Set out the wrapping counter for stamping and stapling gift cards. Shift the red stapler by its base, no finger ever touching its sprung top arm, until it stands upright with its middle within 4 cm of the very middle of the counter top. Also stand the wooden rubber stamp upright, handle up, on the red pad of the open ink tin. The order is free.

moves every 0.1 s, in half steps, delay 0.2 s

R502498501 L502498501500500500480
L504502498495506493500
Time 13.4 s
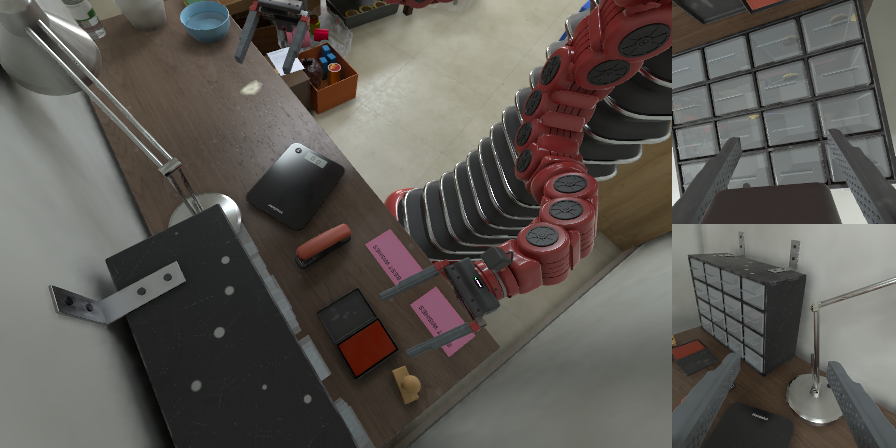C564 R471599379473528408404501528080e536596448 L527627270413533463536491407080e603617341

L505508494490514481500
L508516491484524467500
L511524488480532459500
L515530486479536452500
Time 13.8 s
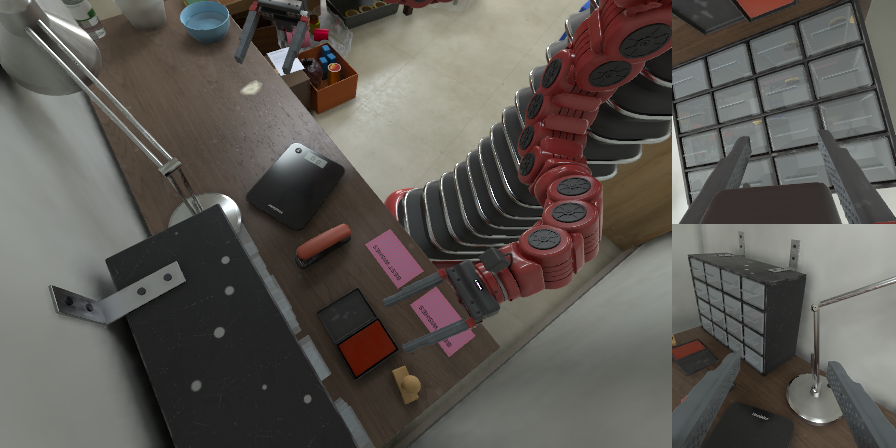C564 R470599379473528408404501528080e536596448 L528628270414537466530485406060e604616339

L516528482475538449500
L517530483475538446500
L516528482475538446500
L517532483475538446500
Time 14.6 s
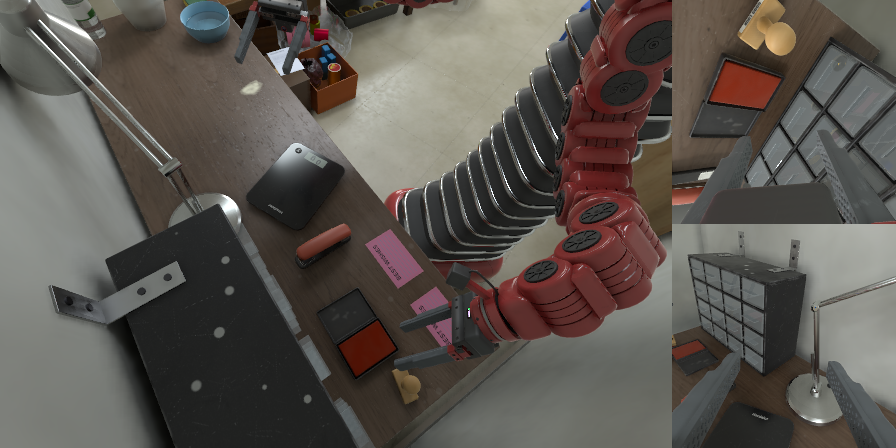C564 R470599379473528408404501528080e536596448 L533640264440578485466458416060e604603312

L521524479475538446500
L521524476475540446500
L521522476475538446500
L520522477475538449500
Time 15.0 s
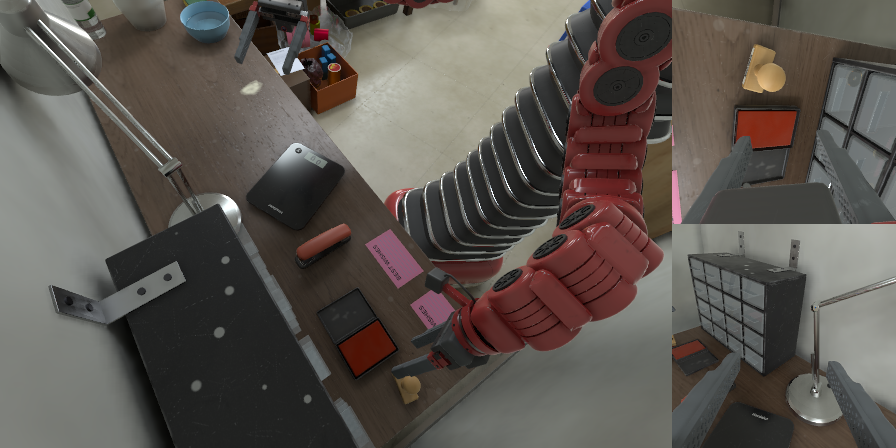C564 R470599379473528408404501528080e536596448 L536645258468593482431464437060e595594302

L518520479476534452500
L519516482479532457500
L515510483482526463500
L512508489487518472500
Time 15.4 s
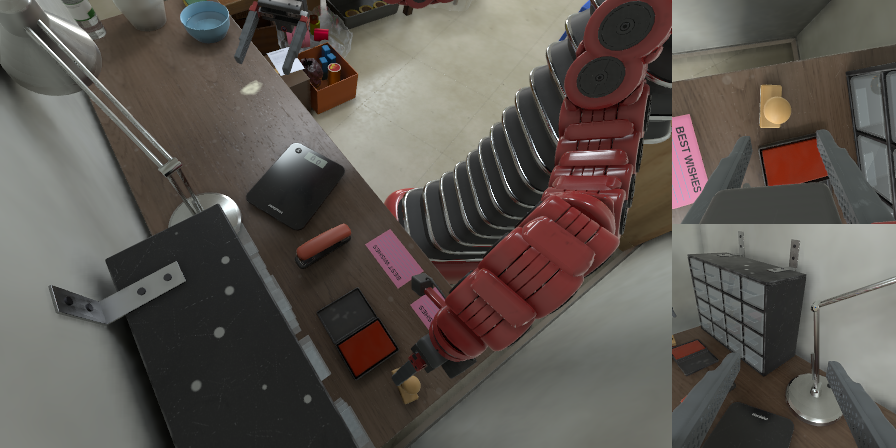C564 R470599379473528408404501528080e536596448 L540650254491596473411481460060e585591302

hold
L502498501495504496500
hold
hold
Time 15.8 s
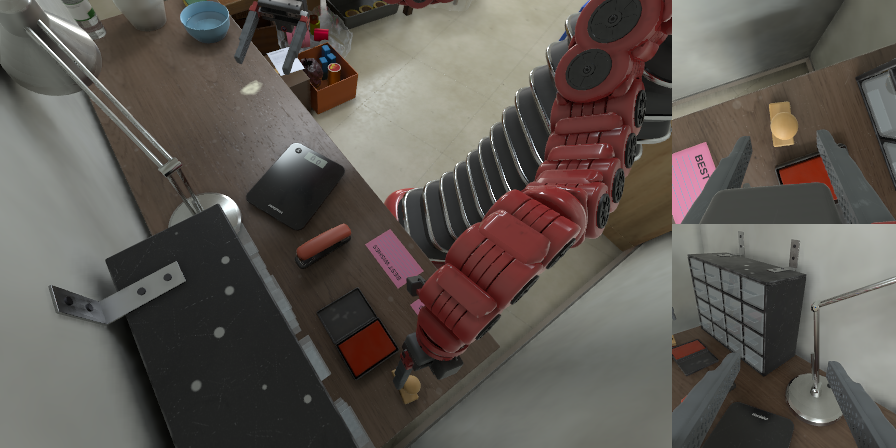C564 R470599379473528408404501528080e536596448 L541651252500595468406490468060e581590303

L502498501
hold
L502496501
L503494503
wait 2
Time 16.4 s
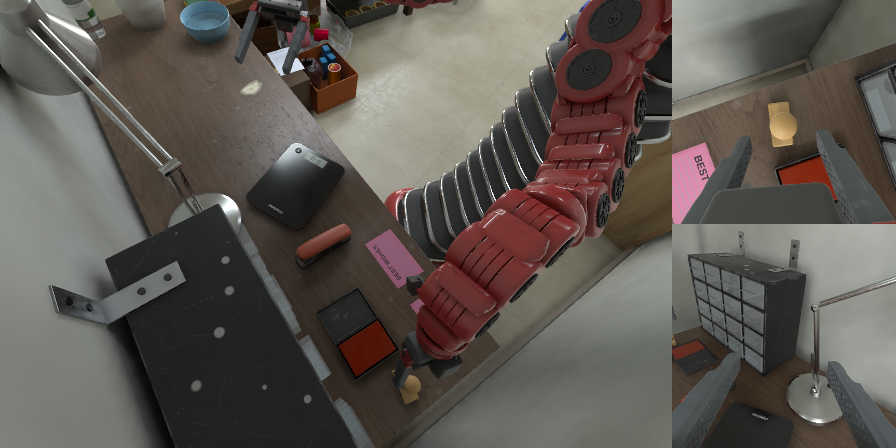C564 R470599379473528408404501528080e536596448 L541651253500595468406489468060e581590303

hold
L501518496
L502536489
L502548486
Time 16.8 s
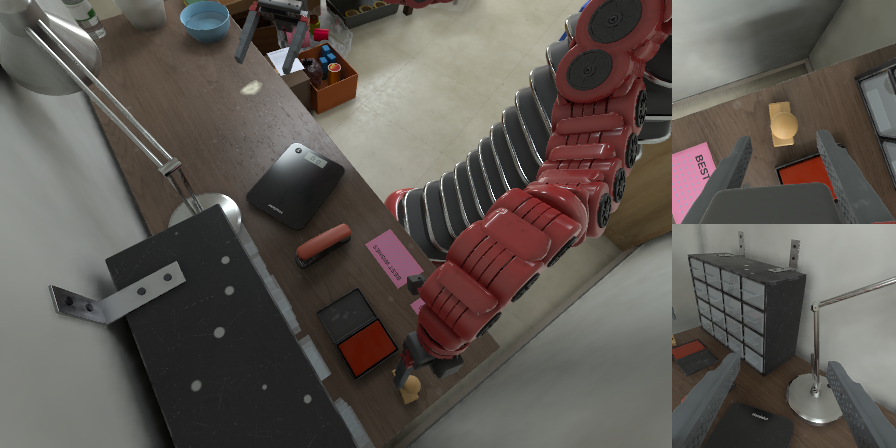C564 R470599379473528408404501528080e536596448 L541651253500595468406489468060e581590303

L502546486
L501536490
L504526493
L501512496
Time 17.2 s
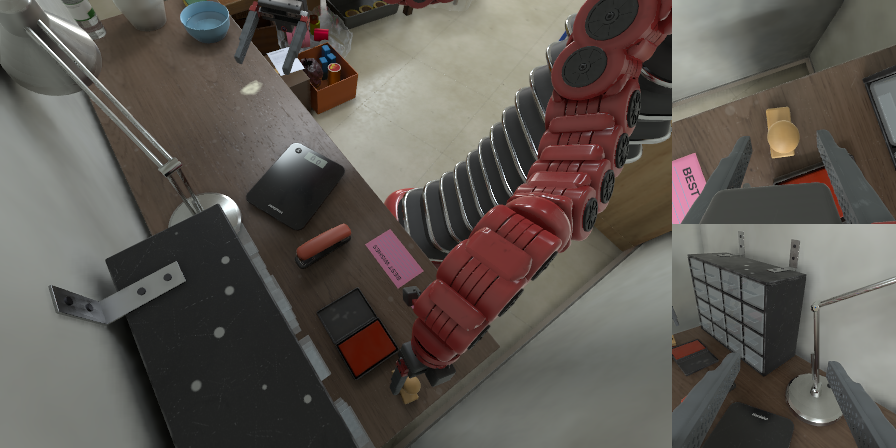C564 R470599379473528408404501528080e536596448 L541659250500595468406490468060e579593304

hold
hold
hold
L502496501500500500467
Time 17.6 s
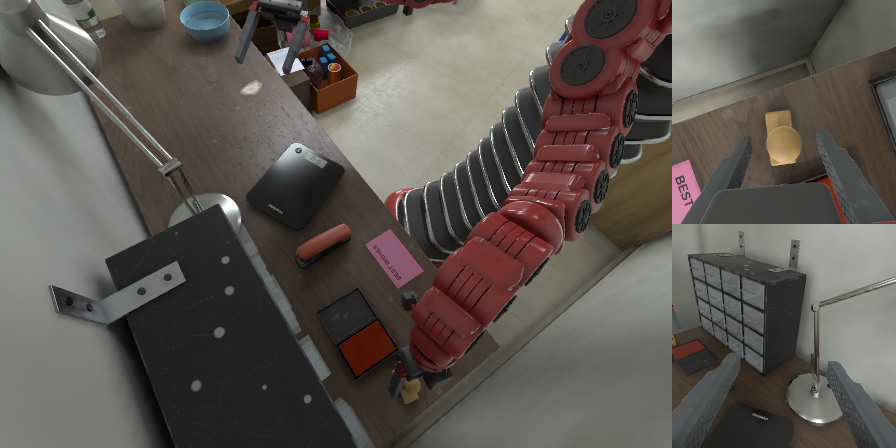C564 R470599379473528408404501528080e536596448 L541662249500595468406489468060e578594304

hold
hold
hold
hold
hold
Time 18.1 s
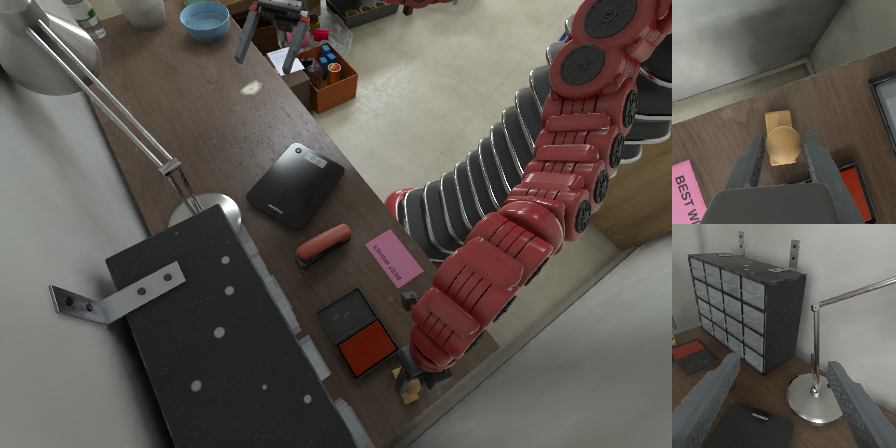C564 R470599379473528408404501528080e536596448 L541662249500595468406489468031e578594304

hold
L503498503500500500495
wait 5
L502490501
L502480501
L500468500
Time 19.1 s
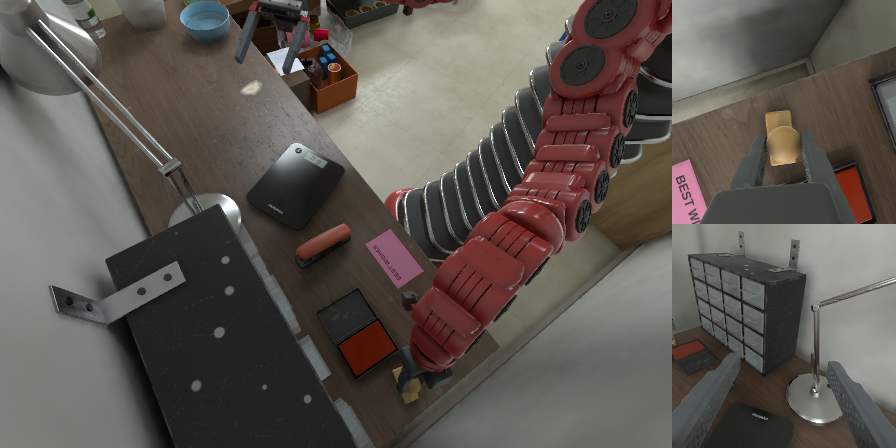C564 R470599379473528408404501528080e536596448 L541662249500595468406489468030e578594304

L500462500
L500462500
L502470501
L504482501
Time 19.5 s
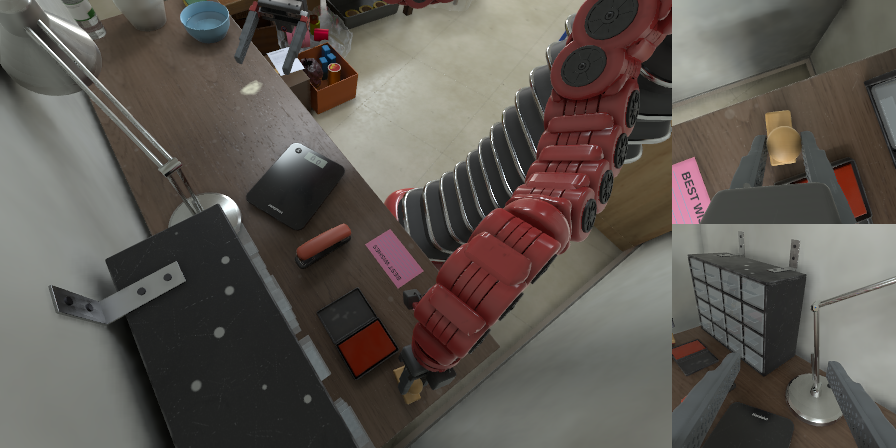C564 R470599379473528408404501528080e536596448 L541658249500595468406490469030e579592303

hold
L502494501
hold
hold
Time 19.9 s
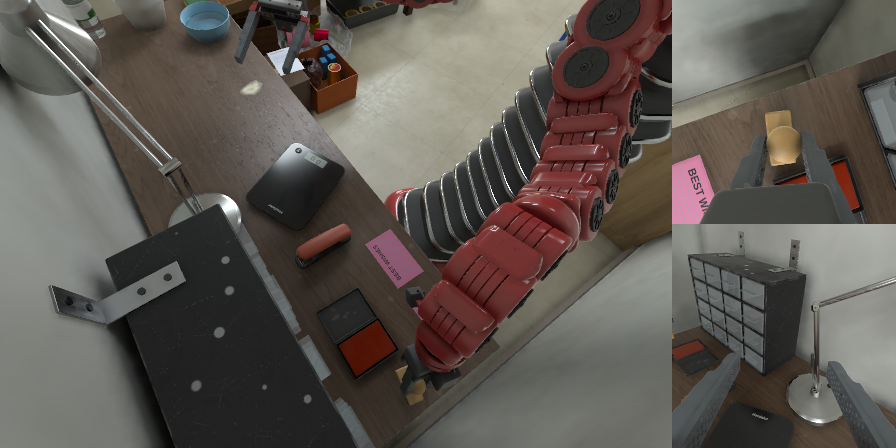C564 R470599379473528408404501528080e536596448 L541654249500595468406490468030e579591303

hold
L493498508500514500500
L487498515500530500500
L480496520500540500500
L480494520500542500500
L480496520500542500500
